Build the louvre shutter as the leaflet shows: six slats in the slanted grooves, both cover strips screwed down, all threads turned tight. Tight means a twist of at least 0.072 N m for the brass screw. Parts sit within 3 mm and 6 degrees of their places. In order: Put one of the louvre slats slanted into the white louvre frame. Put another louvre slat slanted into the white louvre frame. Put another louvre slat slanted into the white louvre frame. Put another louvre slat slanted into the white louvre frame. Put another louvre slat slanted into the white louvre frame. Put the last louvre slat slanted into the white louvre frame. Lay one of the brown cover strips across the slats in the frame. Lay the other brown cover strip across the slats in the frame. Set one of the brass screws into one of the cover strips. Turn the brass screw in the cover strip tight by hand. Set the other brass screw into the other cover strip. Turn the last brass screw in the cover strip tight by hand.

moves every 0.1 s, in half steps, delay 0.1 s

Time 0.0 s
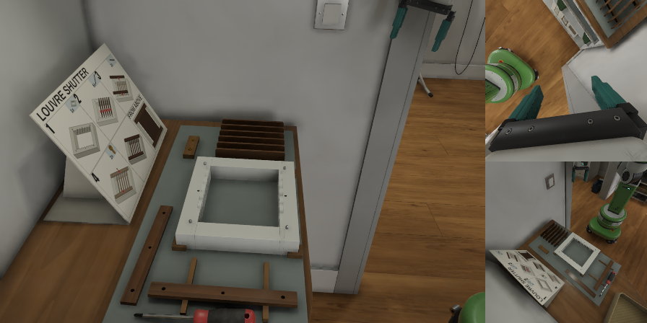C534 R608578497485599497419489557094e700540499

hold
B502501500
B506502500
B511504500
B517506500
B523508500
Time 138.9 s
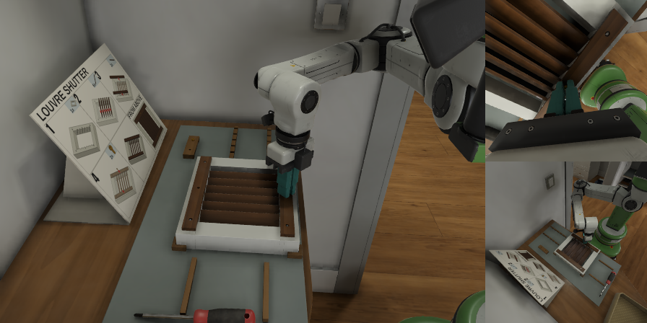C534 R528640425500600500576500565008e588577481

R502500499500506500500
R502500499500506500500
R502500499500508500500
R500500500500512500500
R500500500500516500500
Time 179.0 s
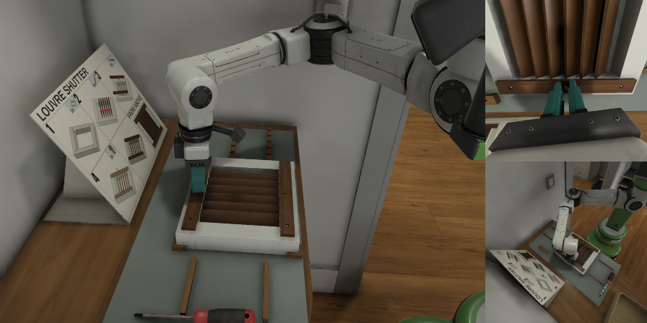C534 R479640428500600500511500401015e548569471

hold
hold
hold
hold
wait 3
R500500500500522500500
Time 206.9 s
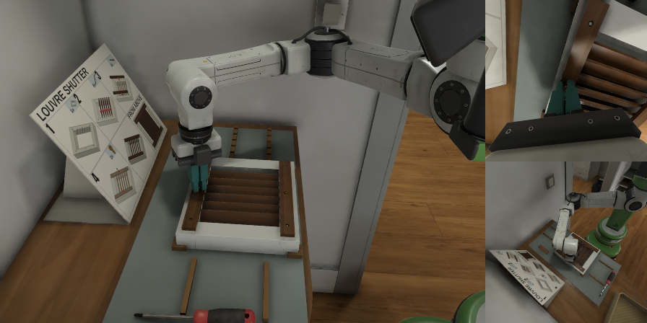C534 R479640428500600500593500537008e549577471

hold
hold
R500500500500500500510
R500500500500500500507
hold
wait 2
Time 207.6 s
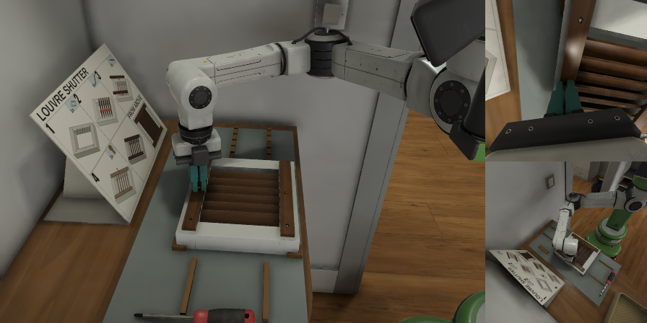C534 R479640428500600500595500530008e549577471

hold
R500500500500498500500
R500500500500484500500
R500500500500464500500
R502500499500432500500
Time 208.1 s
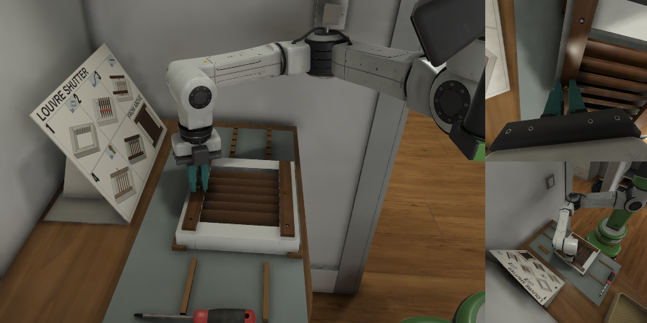C534 R479640428500600500593500538015e549576471

R502500499500402500500
R502500499500388500500
R500500500500386500500
R500500500500386500500
R500500500500392500500e500500500
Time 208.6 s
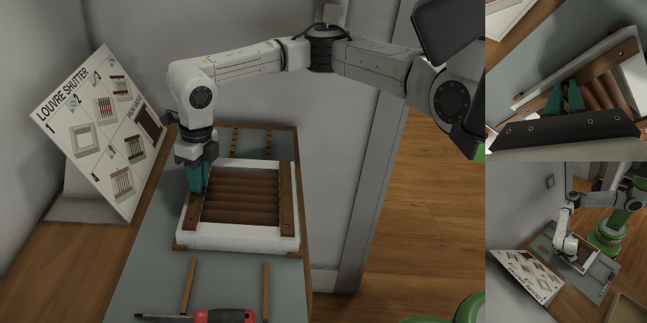C534 R479640428500600500527500596015e549573471

R500500500500416500500
R500500500500446500500
R500500500500474500500
hold
hold
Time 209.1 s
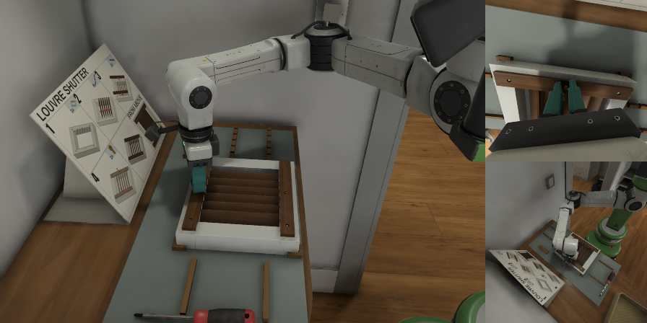C534 R479640428500600500473500596015e549573471

R500500500500500500485
hold
hold
hold
hold
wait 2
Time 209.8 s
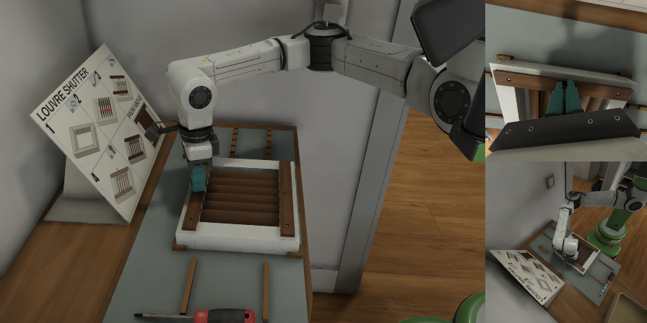C534 R479640428500600500473500596008e549573471

hold
R502500499500516500500
R502500499500532500500
R500500500500538500500
R500500500500488500500
hold
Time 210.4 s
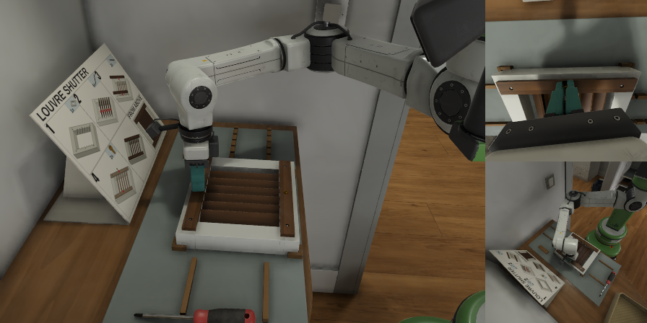C534 R479640428500600500484500599008e549573471

hold
R500500500500498500500
hold
R500500500500504500500
R500500500500512500500
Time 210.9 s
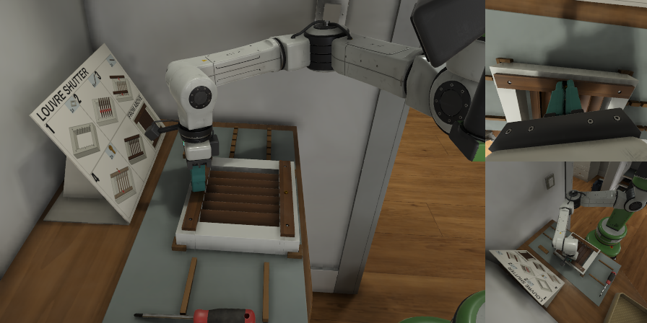C534 R479640428500600500479500598008e549573471

R500500500500516500500
R500500500500518500500
R500500500500520500500
R500500500500520500500
R502500499500520500500
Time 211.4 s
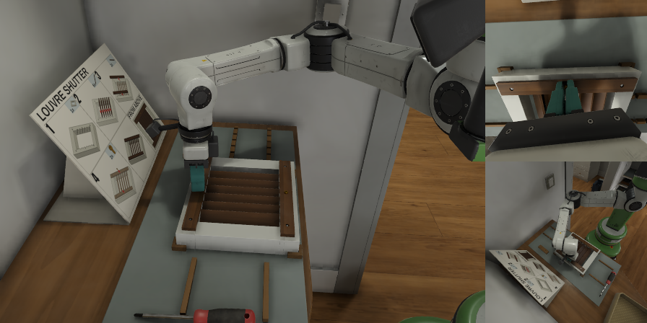C534 R479640428500600500495500600008e549573471

R502500499500520500500
R500500500500520500500
R500500500500518500500
R500500500500518500500
R500500500500520500500
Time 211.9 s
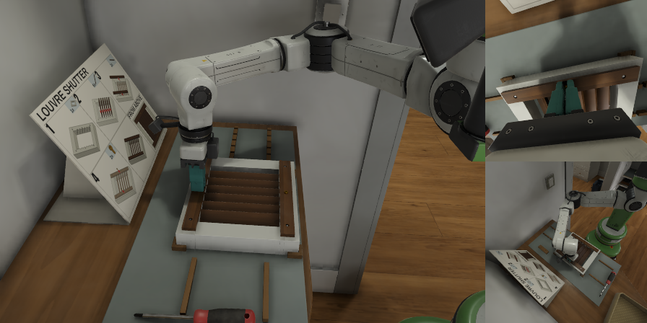C534 R479640428500600500512500599008e549573471

R500500500500520500500
R500500500500518500500
R500500500500518500500
R500500500500520500500
R500500500500520500500
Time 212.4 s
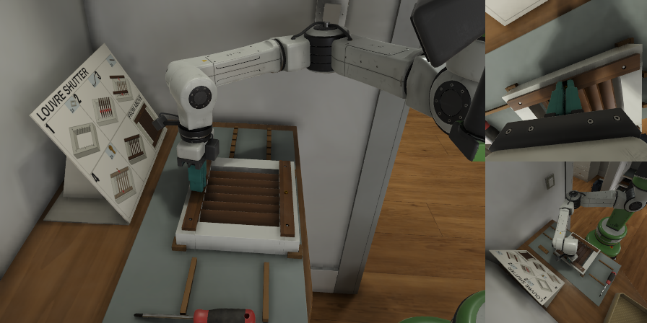C534 R479640428500600500529500596008e549574471

R500500500500520500500
R502500499500520500500
R502500499500518500500
R502500499500518500500
R500500500500520500500
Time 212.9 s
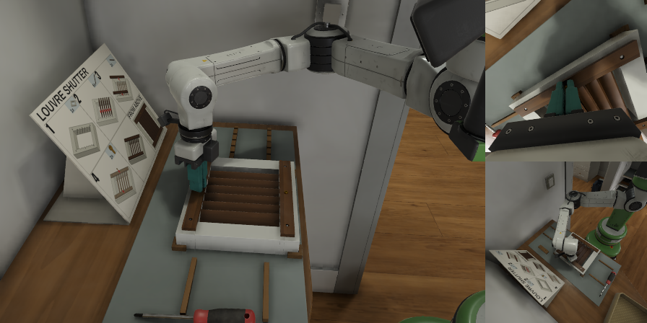C534 R479640428500600500545500589008e549574471

R500500500500520500500
R500500500500520500500
R500500500500518500500e499510498
R500500500500518500500
R500500500500520500500
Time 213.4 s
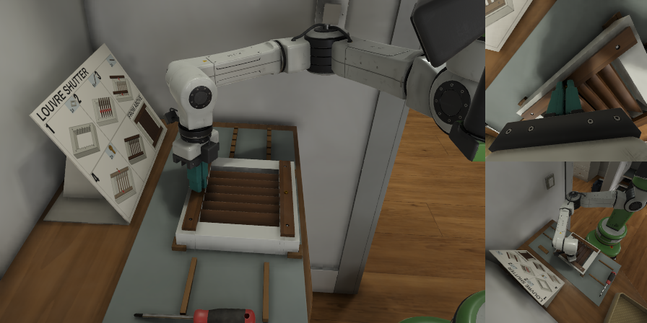C534 R479640428500600500560500580008e549575471

R500500500500520500500
R500500500500518500500
R502500499500518500500
R502500499500520500500
R502500499500520500500
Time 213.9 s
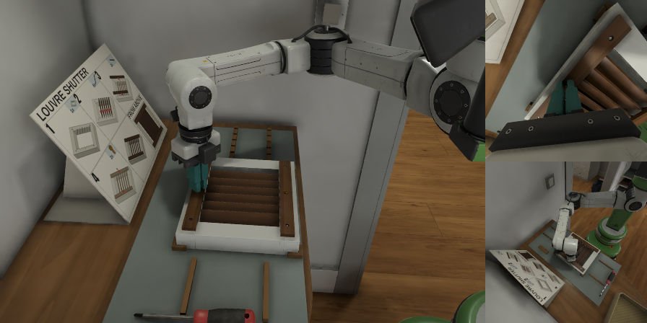C534 R479640428500600500573500568008e549576471

R500500500500516500500
hold
hold
R500500500500500500510
R500500500500500500506
hold
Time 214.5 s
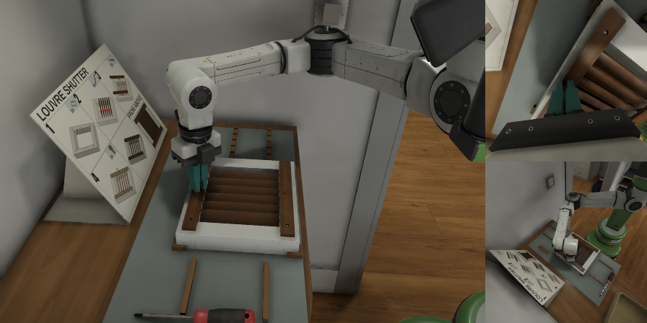C534 R479640428500600500578500563008e549576471

hold
R499498498
R500494500
R500488500
R500490500
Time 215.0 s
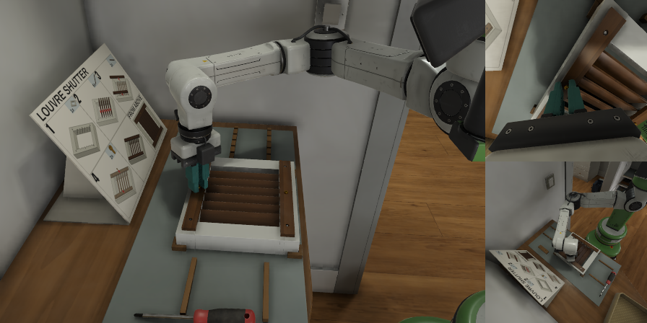C534 R479640428500600500578500563014e549575471

hold
R500498500
hold
hold
hold
R502500499500500500486
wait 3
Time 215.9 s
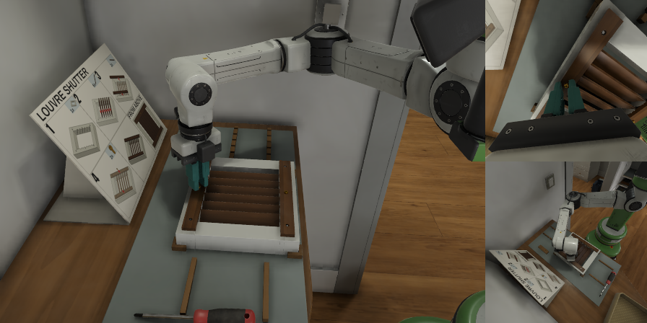C534 R479639428500600500578500563012e549575471

hold
hold
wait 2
R500502500
R500506500
R500512500
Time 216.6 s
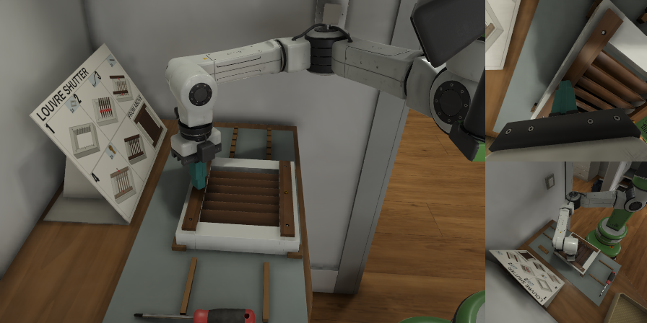C534 R479639428500600500578500563000e549575471

R500514500
R500520500
R500526500
R500530500500504500500
R500534500500508500500
R500536500500512500500
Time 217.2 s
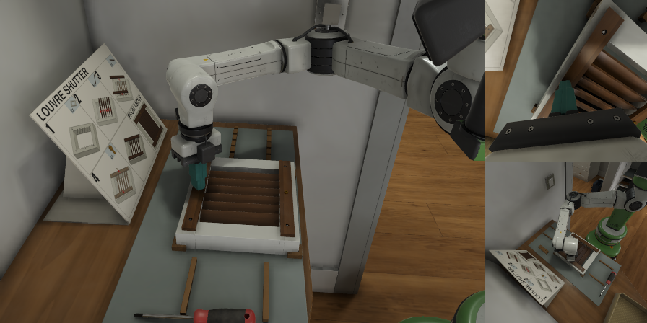C534 R479639428499600500579500562000e549575471

R500536500499514498500
R500536500499516498500
R500536500502516499500
R500538500502514499500
R500536500500514500500
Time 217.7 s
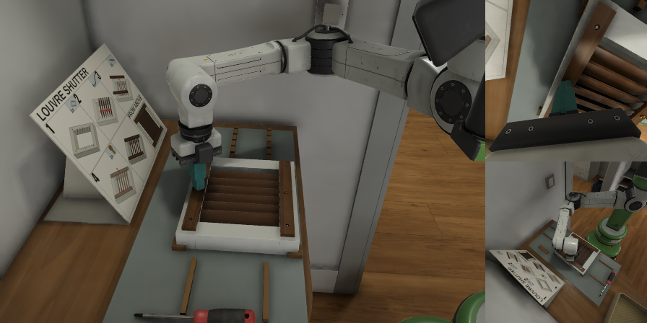C534 R479639428500600500586500550000e549576471

R500536500500516500500
R500536500500516500500
R500538500499516498500
R500538500499516498500
R500536500502514499500
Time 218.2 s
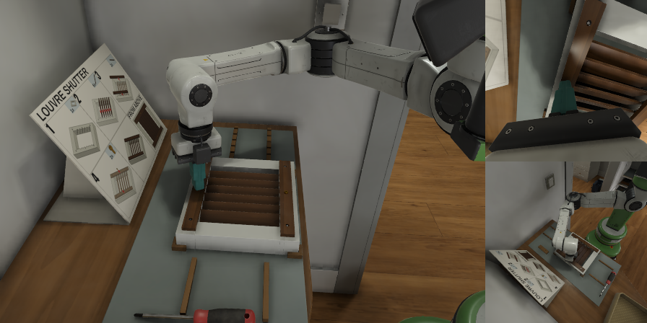C534 R479639428500600499592500539000e549576471

R501536502502514499500
R501538502500514500500
R501538502500516500500
R503538501502516499500
R503538501501514497500
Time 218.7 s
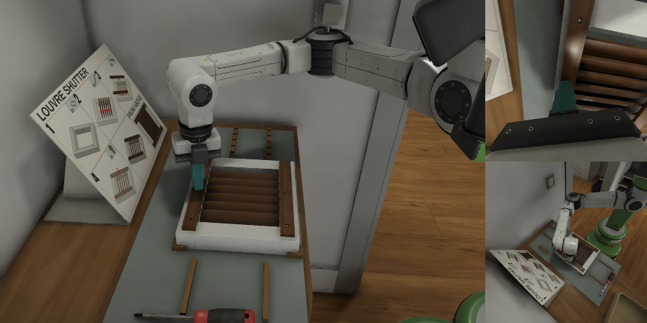C534 R479639428499600500597501526000e549576471

R503538501499514498500
R503538501499516498500
R503536501501516497500
R503538501501514497500
R503538501502514499500
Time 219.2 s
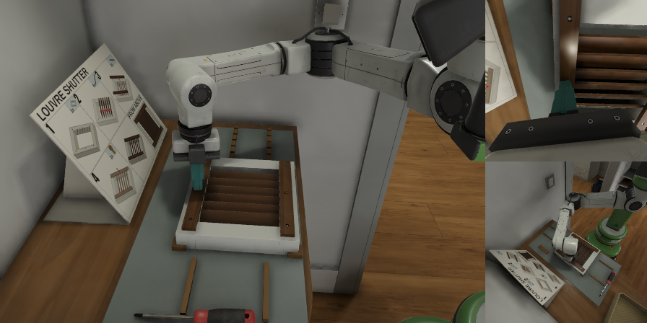C534 R479639428500600500599500513000e549577471

R503538501502516499500
R503538501501516497500
R503538501499514498500
R503538501499514498500
R503538501501514497500
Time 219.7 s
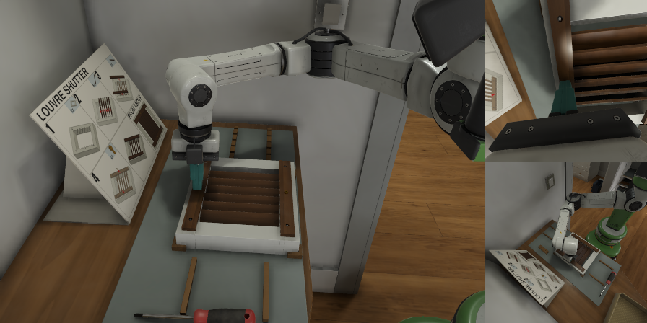C534 R479639428499600499600501501000e549577471

R503538501501512497500
hold
hold
R500508500500500500516
R503512501
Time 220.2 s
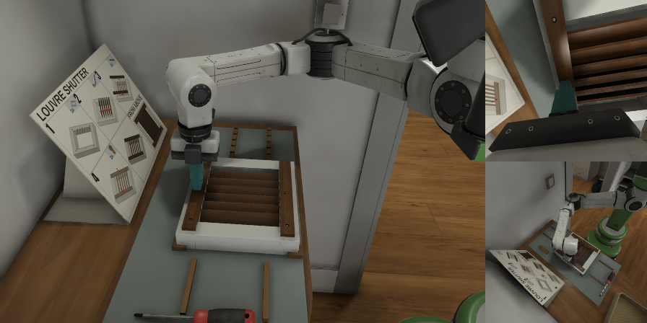C534 R478639428500600500600500495000e549577471

R502506499
R502498499
R502496499501500497500
hold
hold
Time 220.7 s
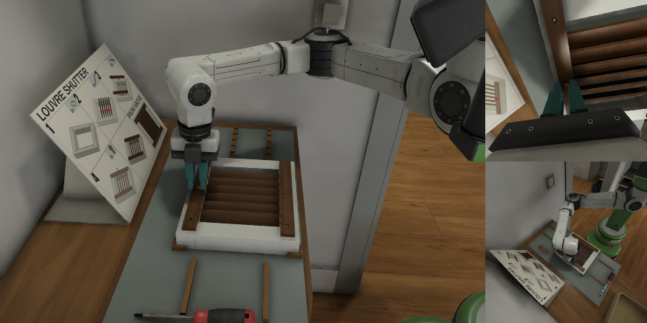C534 R479639428500600500600500495016e549577471

hold
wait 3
R500482500
R502462499501500502540
R512442497502494506540
R522436495507486510540
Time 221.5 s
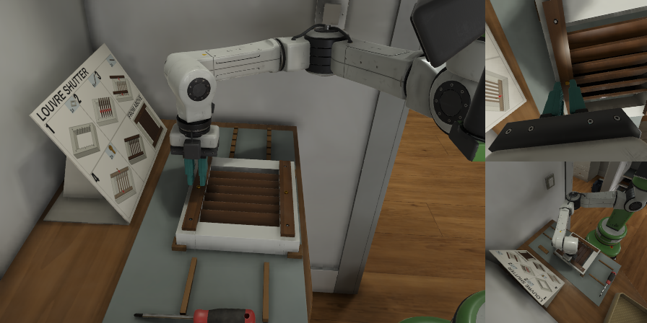C534 R479634427499600500600501496016e550573472

R533442490511478515540
R538456488512472519540
R540462487513472520540
R540462487513472520540
R540462487513472520540
